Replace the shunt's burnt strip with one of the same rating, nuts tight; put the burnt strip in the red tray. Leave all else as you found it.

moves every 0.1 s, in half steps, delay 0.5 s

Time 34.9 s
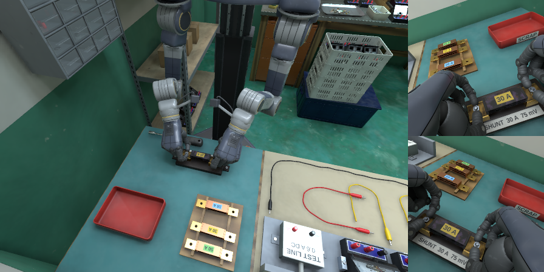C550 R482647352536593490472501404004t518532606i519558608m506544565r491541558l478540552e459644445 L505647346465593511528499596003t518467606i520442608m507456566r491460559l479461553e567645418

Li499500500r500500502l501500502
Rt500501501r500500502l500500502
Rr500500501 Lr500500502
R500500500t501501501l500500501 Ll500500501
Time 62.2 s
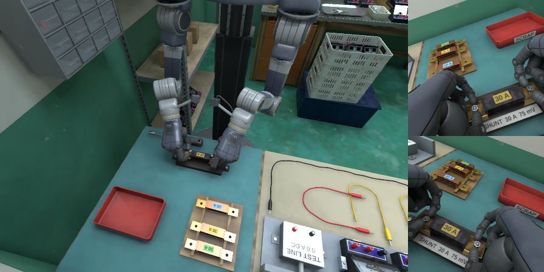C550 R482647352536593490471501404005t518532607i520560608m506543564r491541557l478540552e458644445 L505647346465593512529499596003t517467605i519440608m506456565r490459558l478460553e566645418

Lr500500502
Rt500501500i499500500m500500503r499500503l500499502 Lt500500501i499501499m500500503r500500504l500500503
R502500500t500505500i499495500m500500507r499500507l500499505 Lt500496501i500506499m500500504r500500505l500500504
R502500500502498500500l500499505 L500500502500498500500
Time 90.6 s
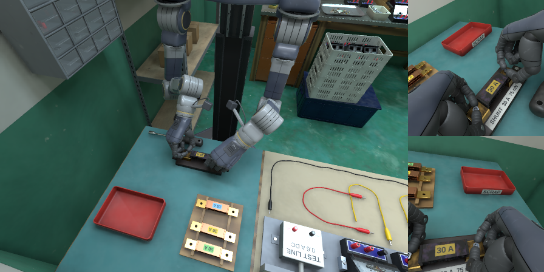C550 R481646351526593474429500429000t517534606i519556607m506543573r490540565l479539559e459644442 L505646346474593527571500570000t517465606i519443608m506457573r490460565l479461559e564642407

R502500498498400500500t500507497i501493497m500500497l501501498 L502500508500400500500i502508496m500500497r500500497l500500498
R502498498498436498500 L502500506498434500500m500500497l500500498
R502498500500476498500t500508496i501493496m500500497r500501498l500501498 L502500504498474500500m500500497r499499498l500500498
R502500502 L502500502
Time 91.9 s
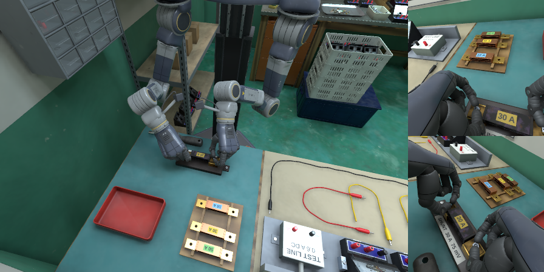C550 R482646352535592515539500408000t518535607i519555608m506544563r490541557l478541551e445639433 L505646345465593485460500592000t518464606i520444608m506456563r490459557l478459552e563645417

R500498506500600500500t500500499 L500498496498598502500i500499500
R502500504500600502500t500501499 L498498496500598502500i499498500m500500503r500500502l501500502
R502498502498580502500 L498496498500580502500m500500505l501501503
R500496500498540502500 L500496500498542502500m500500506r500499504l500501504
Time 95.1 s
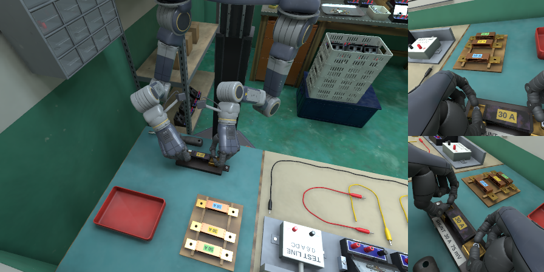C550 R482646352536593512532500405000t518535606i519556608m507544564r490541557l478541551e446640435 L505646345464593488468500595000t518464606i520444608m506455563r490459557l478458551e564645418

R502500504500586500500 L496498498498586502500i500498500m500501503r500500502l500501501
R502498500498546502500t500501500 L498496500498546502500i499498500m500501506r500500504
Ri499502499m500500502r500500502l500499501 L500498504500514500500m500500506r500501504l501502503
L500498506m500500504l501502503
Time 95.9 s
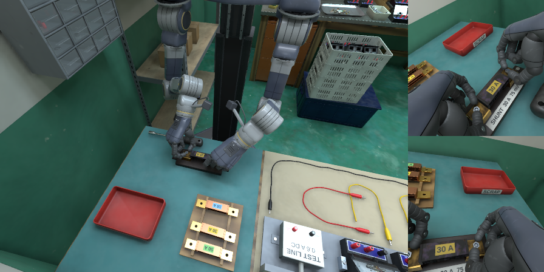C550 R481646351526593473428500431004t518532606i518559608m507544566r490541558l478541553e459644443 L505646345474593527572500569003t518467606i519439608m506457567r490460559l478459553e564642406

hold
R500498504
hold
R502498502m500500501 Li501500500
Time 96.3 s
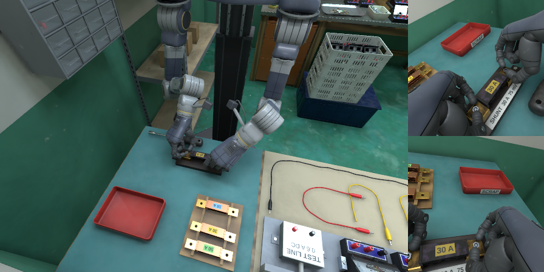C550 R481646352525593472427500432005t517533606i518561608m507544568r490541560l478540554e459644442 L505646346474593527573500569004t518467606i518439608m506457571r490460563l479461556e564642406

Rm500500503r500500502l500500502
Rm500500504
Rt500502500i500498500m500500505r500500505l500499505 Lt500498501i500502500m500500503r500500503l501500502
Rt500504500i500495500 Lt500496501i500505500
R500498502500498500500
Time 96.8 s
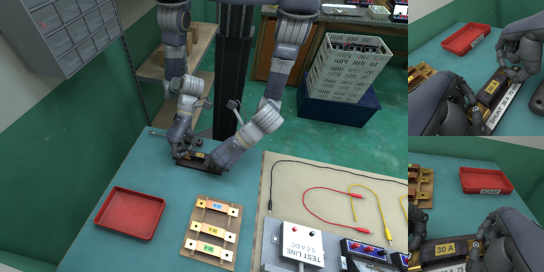C550 R481646352526593473427500431005t518533606i518561608m507544568r490540561l479540555e459644443 L505646346474593527573500569004t518467606i518439608m507457571r490460564l478461557e564642406

Rt500503500i500495500 L500500500500498500500t500497500i500505500l500500501
R498500502500498500500i500495500 Lt500503500i500505500
Rt500499499i500498499 L500500502500498500500t500500498i500502498r500500499
R500502502500496500500t501502498i501496497m500500498r500500498l500501498 L502500502500494500500t500496497i501504497m500500498r500500497l500500498
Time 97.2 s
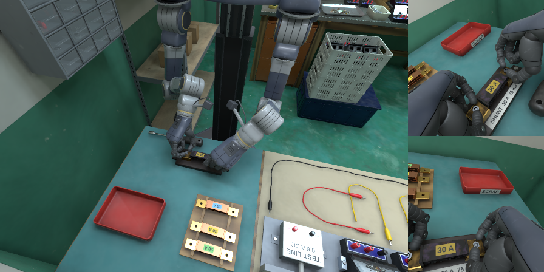C550 R481646352525593473427500431004t517533606i518561608m507543572r490540563l479539557e459644442 L505646346474593527573500569003t518467606i519439608m507457572r490460564l478461558e564642406

R502502500502466500500t501506496i502494495m500500497r500500497l501500497 L504500504500466500500t501493496i502506495m500500497
R500500500502426500500i501494496m500500497l501501497e491502520 L504500504500428498500m500500497r500500497l501500497
R500500498500406500500t500508497i501493497m500500497r500500497l501501497 L504500506500408500500t500492497i501508496m500500497r500500497l501499497
R502498498498402500500t500507497m500500497r500500497 L502500506500402500500t500493497m500500497r500500497
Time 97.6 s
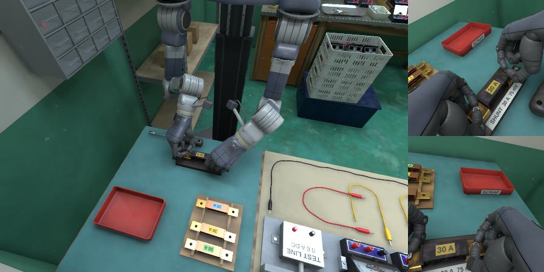C550 R481646352526593473428500430000t517536607i518557609m507543574r490540566l479539560e459644443 L505646346474593527572500569000t518465607i518444609m507457574r490460566l479461560e564642406

R502500498498402500500m500500497l500500498 L502500506500400500500m500500497r500500497l500500498
R502500498500404500500m500500497r500500497l500500498 L502500506500402500500m500500497r500500497l500500498
R502498500500434500500 L502500506498434500500
Rm500500497r500500497l500501498 L502500504498474500500t501493496m500500497r500499497l500499498
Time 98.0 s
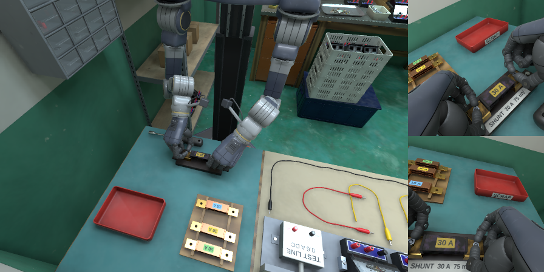C550 R481646352532593483450501413000t518536606i519557607m507543571r490540564l479539557e459644445 L505646345468593519550499587000t518465606i520444608m507457571r490460563l479461557e565644413

R502500502498496500500
hold
Rm500501498r499501499l500501498 Lm500499498r499499499l500499499
hold
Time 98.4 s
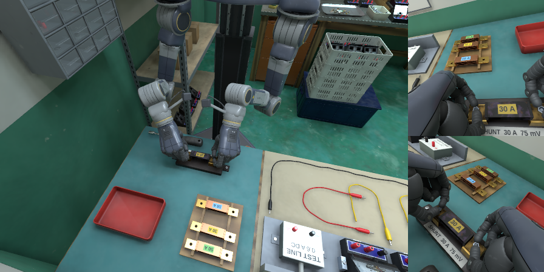C550 R481646352536593509522501402000t518536606i519556608m507544568r491540560l479540555e448641437 L505646345463593492478499598000t518464606i518444608m507457568r490460560l479460554e565645418

hold
R502500504502528500500t500505498i501495498 L502500502502530500500t500496498i501505497
R502500506502560500500t500501500i500499500m500500501l500500501 L500500502502562500500t500499500i500501500m500500501
R502500506500582500500t500499500i500501500 L500500500500582500500t500501500i500499500
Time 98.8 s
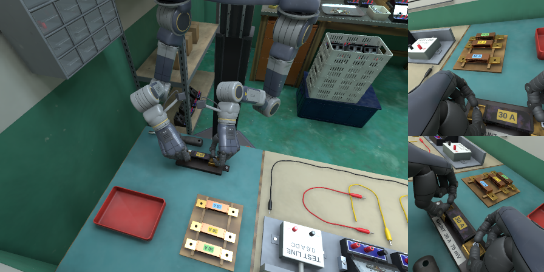C550 R481646352535593512533500406000t518535606i519556608m507544564r490541557l478541552e446640435 L505646345464593487467501594000t518464606i518444608m507456564r490459557l478459552e564645418

R502502506500596500500t501497500i500503500 L500500500500596500500t500503500i500497500
R502502506500602500500t501496501 L498500498500602500500t500505501i500497500
R500500506500602502500t500497500r501499500 L496500498498602502500t500502500
R500496504498582502500t500499500e493494472 L498496498498582502500
R500494500496542500500t500501500i500501500 L500496498498540502500i500498500m500501504r500500503l500500502
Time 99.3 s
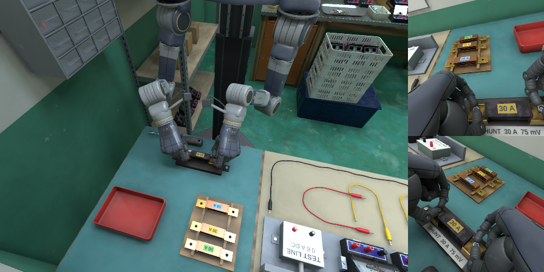C550 R482646352537593502503501400000t517536606i519557608m507545564r490541557l478542551e450642439 L505646345463593500497499600000t518464606i518443608m507456564r490459557l478459552e566645419

R500498502498512500500t500501500i499502499m500499502r500500502l500499501 Lm500501507r500501504l501502505
Rm500499505r500499502 L500498504500502500500m500501507r500501507l500501503
Rm500500506r499501505l501498504 Lm500500505l500501502
Rm499500506r500500504l500500503 Lr500500504l500500502
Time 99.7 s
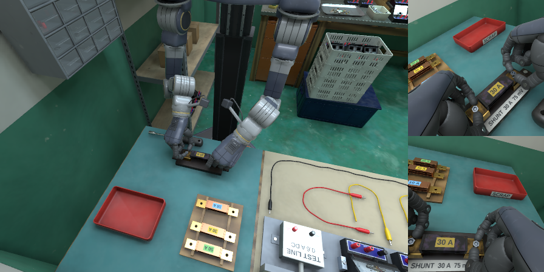C550 R481646352529593477435501424005t518532606i519560608m507545564r490541557l478542552e460645445 L505646346472593525565499576005t518468607i518440608m507456564r490459557l478458552e564644410

Rm499500505r500499503l500500503
Rm500500502r500500502l500500502
Rt500505500i501495500m500500502r500500504l501499504 Lt499495500i500505500m500500502r500500501l501501503
R500498500502500500500t500504500m500500502 L500500502498498500500
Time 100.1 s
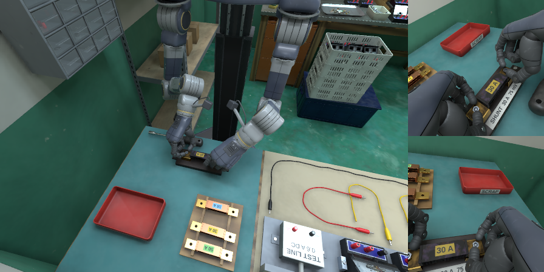C550 R481646352526593472427500432005t518533606i518561608m507544568r491540559l478541553e458644442 L505646346475593528573500568004t518467606i518438608m507457571r490460562l478460555e564642406

R500500500502498500500 L500500502498496500500i500506499
Rt500497500i500495500 L500500502500496500500t500503500i500506500
R500500502500498500500 L500500502t500502499i500502499
Rt500500499i500498499m500500499r500500499 L500500502500498500500t501498498i501504497m500500498r500500499l500500499
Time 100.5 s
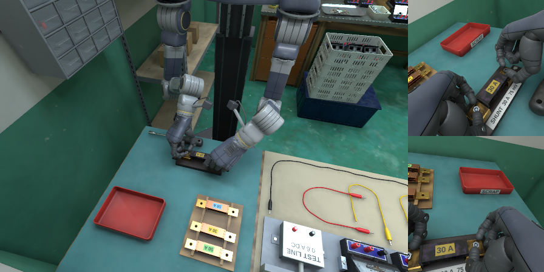C550 R481646352526593472427500431005t518533606i518562608m506543573r490540563l478540557e458644442 L505646346475593528573500568004t518467606i518439608m507457573r490460565l478460557e564642406

R502500502500478500500t500503498i500498498m500500497r500500498l500500498 L502500504500478500500t501494497i501506495m500500497r500500497l501500497
R502500500500436500500r500500497 L504500506500438500500m500500497
R500500500500408500500t500504498i501496498m500500497r500500497l500500497 L504500506500408500500m500500497r500500497l501499497
R500500498498398500500t500505498m500500497r500500497 L504500508500398500500t501494497i502507496m500500497r500500497l501500497
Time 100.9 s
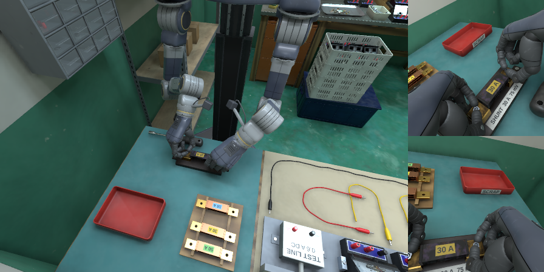C550 R481646351526593473428500431000t518535607i519556608m506543574r490540566l479539560e458644442 L505646345474593527572500570000t517465607i518444609m507457574r490460566l479461560e564642407

R502500498498394500500i501494498m500500497r500500497l500500498 L502500508500396500500m500500497
R502500498500394500500t500505498m500500497r500500497l501501498 L502500508500394500500m500500497r500500497l500500498
R502498498500416500500t501506498i501493497m500500497l501501498 L500498506500414500500m500500497r500499497l500500498
R502498500498458498500t501507497m500500497r500501498l500501498 L500498504500456500500m500500497l500500498
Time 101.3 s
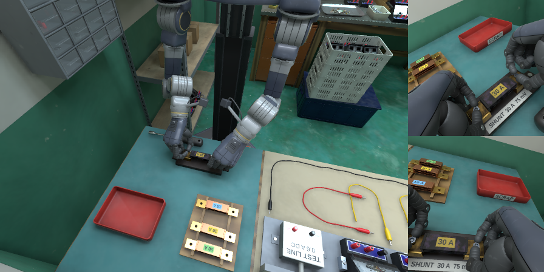C550 R481646351533593484454501411000t518535606i519556607m506543572r491540564l479540558e458644445 L505646345467593517546500589000t518465606i519444608m507457572r490460563l479461557e565644412

Rt501509496i502492496m500500497r499501498l500500498 Lt500495497m500500497r500499498l500499498
R502500504500498500500t500508497i501494497r499501498l500500498 L500498502500498500500i500507496r500499498
Rt500508496i501493496m500501498r500501498l500501498 Lm500499498
Rr500501498
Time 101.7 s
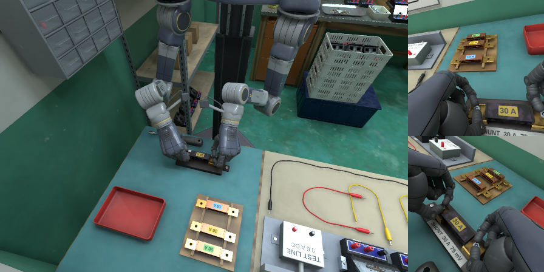C550 R482646352535593512529501404000t518535606i519556608m506543568r491540561l479540555e448641437 L505646345464593489471500596000t518464606i520444608m507457568r490460560l479461554e565645418

R502500502500502502500t500506497i501494497 L500498502500502500500t501496498i501506497r500499499l500499499
R502500504500510502500t500502499i500498499r500500501l500499500 L500500504500510500500t500499499i500502499r500499500l500499500
R502502504500524500500t500499500i500501500m500499501r500499501l500499501 L500500502500524500500t500501500i500499500m500501501r500500501l500500501
R500502506500554500500t500497500i500502500 L500500502500556500500t500503501i500498500r500501501l500501501
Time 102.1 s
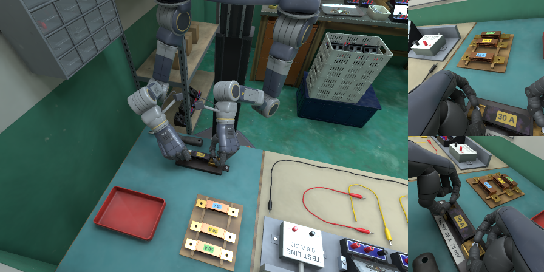C550 R481646352535593515539500408000t518535607i519556608m506544565r490541558l479541553e444638433 L505646345466593485460500592000t517465606i519444608m507457564r490459557l479460552e563644417

R500502506502584500500t501495502i500504500 L500500500500584500500t500504501i500497500
R502498506500596500500t501497500 L502498498500596500500t500501500
R502498504500598502500t501500500 L502498496498598500500
R500498504500600502500t500501499e516504503 L498498496498598502500
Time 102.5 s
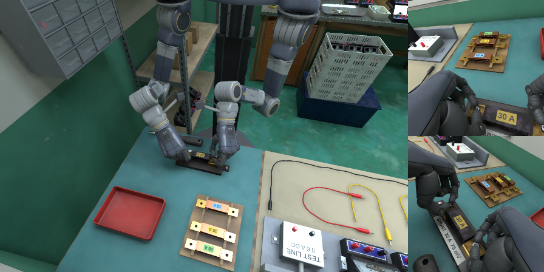C550 R482646352535593513534500406000t517535607i519556608m506544564r490541557l478541552e445639434 L505646345465593487466500594000t517465605i519444608m507456563r490458557l478459551e563644417

R500498502498592502500 L498498496500592502500i500498500m500500504r500500502l501501502
R500496500498558500500i500501500m500500503r500500502l500500502 L500498498500558502500m500500506l501501504
Rt499500500m500500506l501499504 Lt500500501i499499500m500500506r500501506l501501503
Rm500500506r500501504 L500498506500504500500m499500505
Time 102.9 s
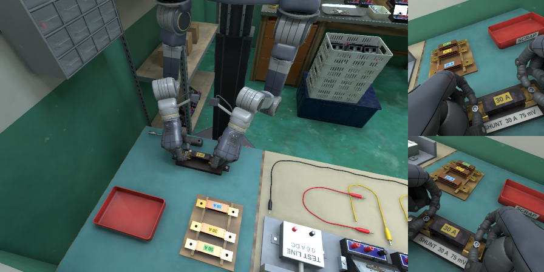C550 R482646352536593491473501404006t518531607i519560608m506543565r490540558l478541553e456644444 L505646346465593511527499596004t517467606i519441608m507457564r490459558l478460552e566645418

R500500504500500502500m500500504r500500504l501499503 Lr500500504l500500502
R500500502m500500503l500499502
Rm500500503l500500502 L500500500l500500502
Rr500500502l500500502 Ll500500502
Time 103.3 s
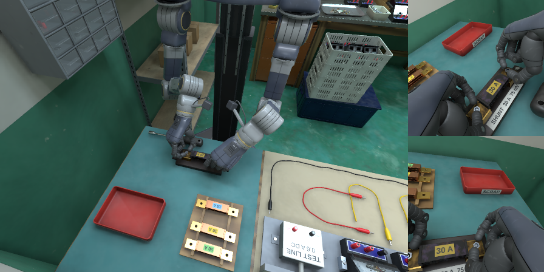C550 R481646351526593473427500432005t518532607i519561608m506543566r490540559l478541554e458644442 L505646345474593527573500569003t517467606i519439608m507457569r490459560l479461555e564642406

Lr500500501
Rt500505500i500495500r500500502 L500498502498498500500t500495500i500505500m500499502r500500502l500500502
R502498502500498500500
Ri500495500 L500500502500498500500i501506500
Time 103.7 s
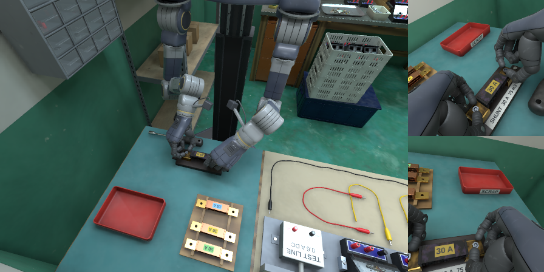C550 R481646352525593473427500432005t518532607i518561608m506543572r490540563l479539558e458644442 L505646346475593528573500568004t517467607i518439608m506457572r491460564l479461557e564642406

R500500502500498500500t500497500i501495500 Lt501502499i501506499
R500500502500496500500t500499499i500497498 L500500500500498500500t500502499i500502499
Rt501503497i501495496m500500498r500500498l500500498 L500500502500498500500t501498497i501504497m500500499r500500498l501500499
R502500502500476500500t501507496i501493495m500500497r500500497l501500497 L502500504500474500500t501493496i501505496m500500497r500500497l501500497
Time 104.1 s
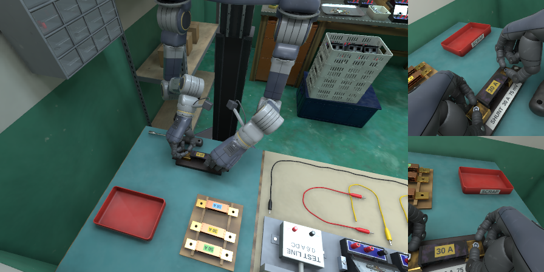C550 R481646352525593473427500432002t517535607i518559608m506543574r490540565l479539559e458644442 L505646346474593527572500569001t517465607i518441608m506457573r491460566l478461559e564642406

R502500500500436500500m500500497 L504500506500434500500t501492496i501506496
R500500498500408500500t500507497i501492496m500500497r500500497l501501497 L504500506500408500500t501491496i501507496m500500497r500500497l501500497
R502500498500398500500m500500497r500500497 L504500506500400500500t501492497m500500497r499500497l501500497
R502500498500398500500i502492496m500500497l500500498 L504500506500398500500m500500497
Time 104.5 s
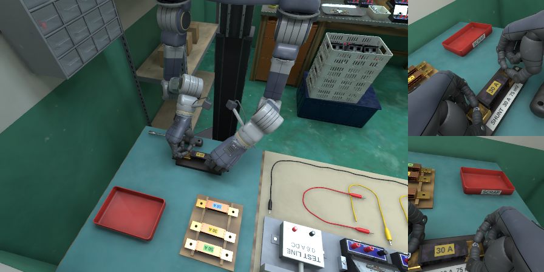C550 R481646351526593474429500430000t517535606i518556608m506543574r490540566l479539559e458644442 L505646345474593527572500570000t518466606i519445608m506456574r490460566l478461560e564642406

R504500498500398498500m500500497r500500497l500500498e424470445 L502500506500398500500m500500497r500500497l500500498
R502498498498420498500 L502500506500420500500m500500497l500500498
R502498500498462500500m500500497r499501497l500501498 L500500504498460500500
Lm500500497r500499497l500499498
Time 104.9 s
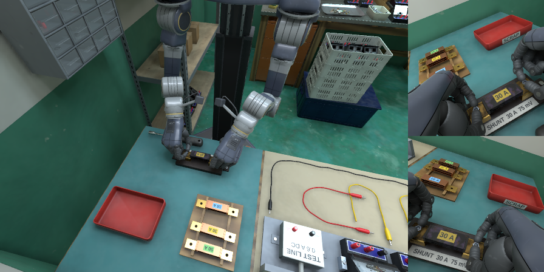C550 R481646352536593490472501404000t518535606i519556608m507543570r491540562l479540556e457644445 L505646345464593510527500596000t517465606i519444608m506456571r491460563l479461556e566645416

Ri500493496m500501497l500501498 L502500502
Rr500501499 Lt501494497m500500497
R502500504500504500500t500504498i500496498m500500499 L502500502502506500500t501497499i501504498m500500499r499500500
R502500504500514500500t501500500i501500500m500499501r500500501l500500501 L502500502502514500500t499500500i500500501m500500502r500501501l500501501
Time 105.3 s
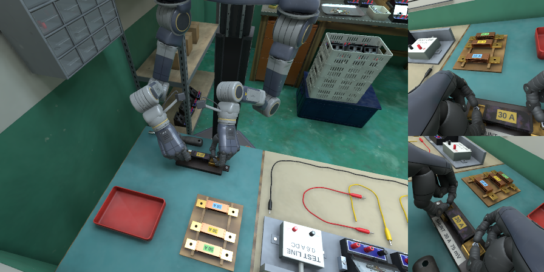C550 R481646352535593514536500407000t518535606i520556608m507543566r491540559l479540553e444639435 L505646345465593486464500593000t517465606i519444608m506456567r490460559l479461554e564645417

R502502504500538500500t501498500i501501500m500499502r500499501 L500500502500538500500t500502500i500498500m500500502
R502502506500570500500t501497500i501503500 L500500500500570500500t500503501i500497500
R502500506500590500500t500496501i500503500 L500500498500590500500t500504500i499497499
R500498506500596502500t500498500 L502498498498596500500t500501500
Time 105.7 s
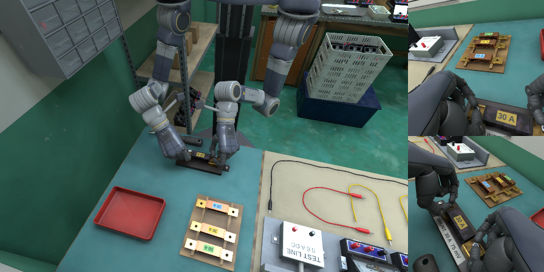C550 R482646352535593514536500407000t517535606i519556608m507544563r490541557l478541551e444638434 L505646345465593486463501593000t517464606i518444608m506456564r490459557l479460552e564645417

R500498504500596502500t500501500i500501500 L500498496498596502500
R500500504500596500500t500501500 L496498496500596502500i500498500m500500504r500500503l500500503
R500498502498576500500i500501500 L498496498500576502500m500500506
R500496500498538502500i500502500m500500502r500500501l500499501 L500496500498536502500i500499500m500500506r500501503l501501503
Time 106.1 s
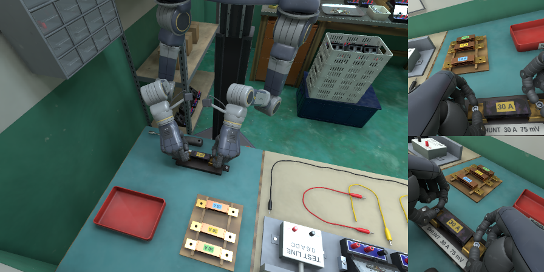C550 R482646352538593500498500400003t518533606i520558608m507543565r490541558l478541552e450642440 L505646346463593501501499600003t517467607i519441608m506456565r491460558l478461553e566645419

Ri499502500m500500505r500500504l501499504 Lm500500502r500500502l501500502
Rm500500506l500500503 Lm500500502r500500502
Rm500500506l500500503 L500498504500500500500m500500502r500500502l500500502
R500500502500498500500t500505500i500495500m500500505r500500505l501499504 Lt500495500i500505500m500500503r499500504l500500503
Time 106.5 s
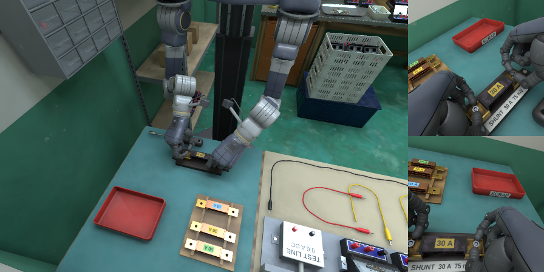C550 R481646352529593476434501425004t518533606i520559608m507543565r490541558l478541552e459644445 L505646345472593525566500575004t517467606i518439608m506456567r491460560l478461554e564643410

hold
R500498502500498500500i500494500 L500500502500498498500i500505500
R500498502500496500500t499498500i500494500l500500501 Lt500503500i500505500
Rt500499499i501497498 L498498502500498500500t500502499i500501499
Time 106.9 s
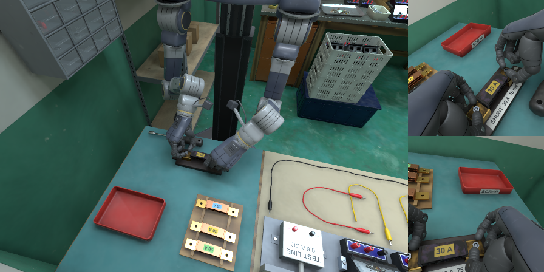C550 R481646352525593472427500432005t518533606i519561608m507543570r490540561l478540556e459644442 L505646346474593527573501569004t517467606i518438608m506457572r491460563l479461557e564642406

Rt500502497i501495496m500500498r500500498l500500498 L500500502t501499498i501504498m500500499r500499498l500499499
R502500502500476500500t501504497m500500497r500500497 L502500504500474500500m500500497r500500497l500500498
R502500500500438500500t501507498i501494497m500500497l501500497 L504500504500436500500t501496498i501504498l501500497
R502500500500414500500t500507498i501493497m500500497r500500497l501500497e484500511 L504500506500410500500t500495498i501505498m500500497r500500497l501500497
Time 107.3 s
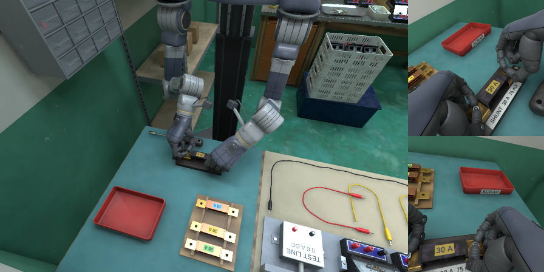C550 R481646352526593473428500431000t518536607i518557609m507543574r490540566l479539559e459644442 L505646346474593527572500569000t517464607i518443608m506457574r490460566l479461560e564642406

R502500498500404500500t500507497i501492496m500500497r500500497 L504500506500400500500t500494498i501506497m500500497r500500497
R502500498500402500500t500507496i502491495m500500497l500500498 L504500506500398500500m500500497r500500497l501500498
R504500498500402500500m500500497r500500497l500500498 L502500506500398500500t501494497i501508495m500500497r500500497l500499498
R504500500498426500500 L502500506500422500500i501509495m500500497l500499498
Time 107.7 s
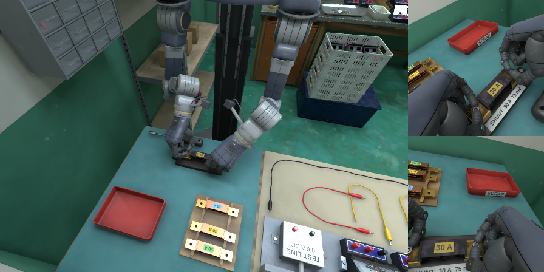C550 R481646352530593478439500421000t518535605i519556608m507543572r490540564l479539558e459644444 L505646345471593523561500579000t518465606i519444608m506457572r490460564l478461558e564643408

R502498502498464498500m500500497r500501497l500501498 L502500504498462500500t501493497m500500497r500499497l500499498
Lm500500497l500499498
Rm500500497l500501498 Lt501494497i502507496r500499498l500499498
Rm500501498r499501499 Lt500495497i501507496m500499498
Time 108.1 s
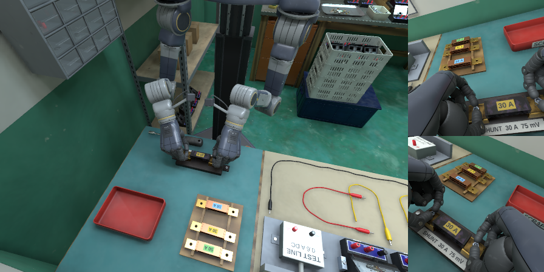C550 R481646352537593503507501400000t518535606i519556608m507543569r490540561l479539555e452643441 L505646345463593497491499600000t518464606i519444608m506457569r490460561l479461555e566645419

R502498504500506502500t500504499i500495498m500500499r500500499 L502500504502506500500t500497499i501503498m500499500
R502500504500516502500t500499500i500499500m500500501r500500501l500500501 L500500504502514500500t499500500i499500500m500500501r500500501l500501501
R502500504500538500500t500498500i500501500 L502500502500538500500t500502500i500499500
R502502506500566500500t500497500i500503500r500500501 L500500500500570500500t500504501i500497500
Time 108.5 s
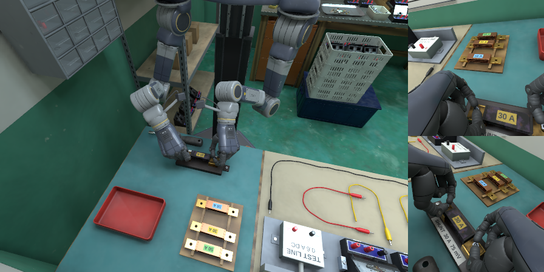C550 R481646352536593512532500405000t518536606i519556608m507543565r490541558l479540553e445639435 L505646345465593486465500594000t518465606i518444608m507456565r490459558l478459552e564645417

R502500506500584500500t500496500i500504499m500500501 L500500500500588500500t500503500
R502498506500590500500t500499500i500503500 L500500498498594502500t500501500i500498500
R502500504500590502500 L498498496498594502500
R500500504502592502500i500502500m500500502r500499502l500500501 L498496496500594502500
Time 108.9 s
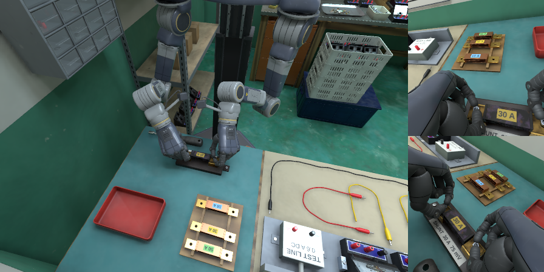C550 R481646352536593509523500403000t518535606i519556609m507543564r490541557l478541552e446640436 L505646345464593491473500596000t518464606i518443608m507456565r490459558l478459552e564645417

R500498502500572500500m500500503l501499502 L498496498500574502500i499498500m500501503r500500502l501500502
R502496500498534500500i499501499m500500505r500498503l501498503 L500496500498536502500m500500506r500501504l500500503
Rm500500505r500500502l501498503 Li500499500m500500506l500500503
Rm499500505r500500502 Lm500500505r500501503l500500503
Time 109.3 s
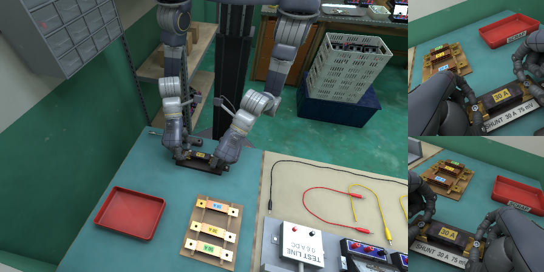C550 R482646352535593486461501408005t518532606i519560608m507543566r490541558l478541553e457644445 L505646346466593515538499592004t518467606i518440608m507456565r490459558l478460553e566645417

Rr500500502l500500502 Lm500500502r500500502
Ri500499500m500500502r500500504l500501503 Lt500499500i500502499m500500503r500499504l501501503
Rt500504500i501495500l500501503 Lt500495500i501506499
R500500502500498502500 L500500500500498498500r500500502
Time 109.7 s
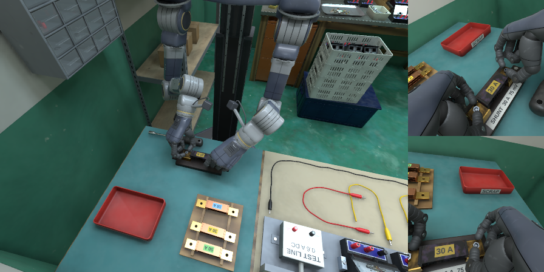C550 R481646351526593473427501432005t518533606i519562608m507543570r490539561l479539555e459644442 L505646346474593527573500568004t518467606i518438608m507457569r490460561l478460555e564642406

Ri500495500 Li501505500
R500498502500498500500t500498500i500495500 L500498502500498500500t500503500
Rt500498500i500499499 Lt500500498i500502498m500500499
R500500502500496500500t500502498i501496497m500500498r500501499l500500498 L500500502500496500500t500497497i500505497m500500497r500500497l500499498
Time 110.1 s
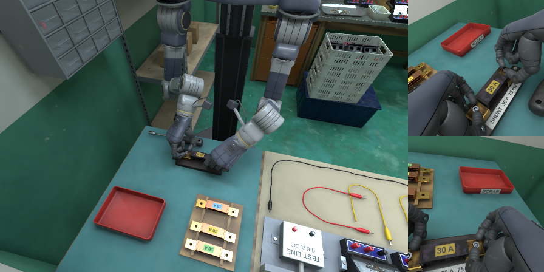C550 R481646352526593473427501431004t518533606i518561608m506543574r491540564l479539558e459644442 L505646346474593527573500568003t518467606i518439608m507457573r490460565l478461558e564642406

R502500502500470500500t500504498i501496497m500500497r500500497 L502500504500472500500t501493496i501506496l501500497
R500500500500432500500t500505498i501494497m500500497l501500497e495502526 L504500506500432500500t500495497i501505497m500500497r500500497l501500497
R500500498500406500500t500506498m500500497r500500497 L504500506500408500500t500493497i501506497m500500497r500500497l501499498
R500500498498398500500i501493497m500500497r500500497l501501498 L504500506500400500500t501493497i501507496m500500497r500500497l500500498
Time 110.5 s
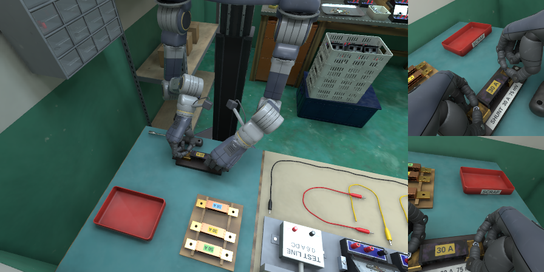C550 R481646352526593474428500430000t518535606i518556609m507543574r491540566l479539559e459644442 L505646346474593527572500570000t518465607i519444608m507457574r490460566l479461559e564642406

R502500498498396500500t500507497i501492496m500500497l500500498 L504500506500398500500i501508496m500500497r500500497l500500498
R502500498500396500500m500500497r500500497l500500498 L502502506500398500500m500500497r500500497l500500498
R502498500500424498500m500500497l500500498e438468450 L502500506498424500500m500500497l500499498
R502498500498466498500m500500497r499500497l500501498 L502500504498466500500m500500497r500499498l500499498
